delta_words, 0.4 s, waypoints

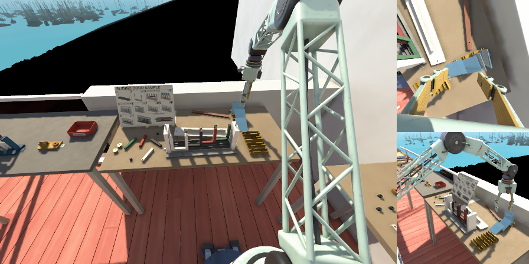R 328 572 928, 0 100 0, 46 0 89, 98. Base. Camera 783, 0 69 72, 100 0 0

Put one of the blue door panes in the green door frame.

R left 4 away 23 tipaway 1 cw 25
